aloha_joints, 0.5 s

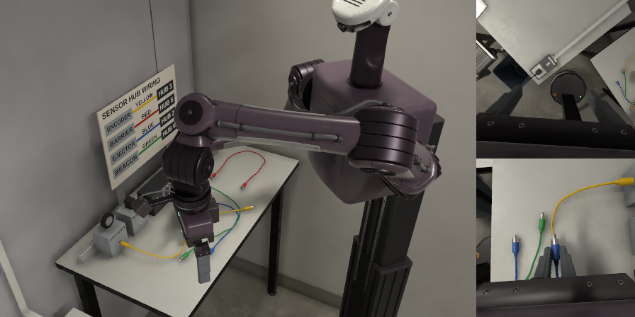R joints -6 31 10 90 -70 -35 22, 441 -313 82, 30 31 -90, 71 -70 0, 13. L joints 138 30 -129 85 -84 41 133, 527 227 500, 0 0 -100, 0 -100 0, 110. Torso joints 926. Base. Camera 652 844 1146, -26 -78 -57, -95 32 0
[2.407, 0.524, -2.249, 1.491, -1.464, 0.708, 2.327, 1.00, -0.112, 0.546, 0.167, 1.577, -1.228, -0.614, 0.376, 0.12, 0.926, 0.000, 0.000, 0.000]

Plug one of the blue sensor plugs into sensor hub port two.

[2.407, 0.524, -2.249, 1.491, -1.464, 0.708, 2.327, 1.00, -0.239, 0.480, 0.314, 1.746, -1.153, -0.733, 0.628, 0.00, 0.926, 0.000, 0.000, 0.000]
